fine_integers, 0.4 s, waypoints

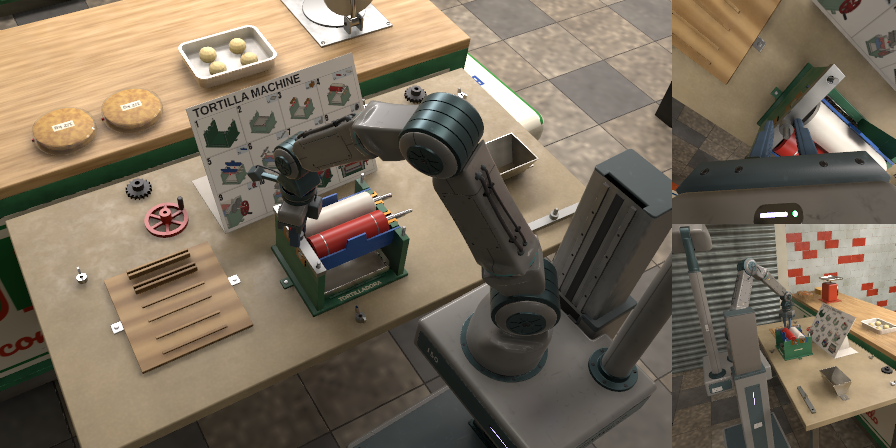R 278 -398 978, 0 0 -100, -75 -67 0, 29. Base. Camera 746 394 2103, -37 -53 -76, -84 54 4
27831,-39840,97846,-28659,12853,-43,2866,0,0,0

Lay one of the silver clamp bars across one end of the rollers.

27572,-40072,98730,-28722,12913,2,3006,0,0,0
